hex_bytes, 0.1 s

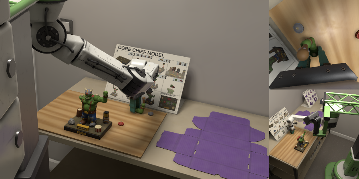R 53 784 1416, 0 100 -1, -60 0 -80, 29. Base. Camera 1651, 3 43 90, 100 -7 0

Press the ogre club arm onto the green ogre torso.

7F4834786802800755BB1800800800
